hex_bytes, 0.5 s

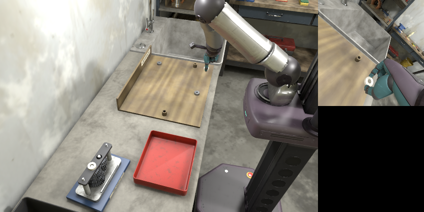R 271 770 1147, 0 100 0, 20 0 98, 12, tips 15 28 124, 15 66 125, 7 44 63, -10 41 57, -22 41 51. Base. Camera 1697, 1 68 73, 100 -1 0

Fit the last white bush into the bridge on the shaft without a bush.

82C787755800800800FFF8008008008008008008008008007F48167F67F88167FA800800800
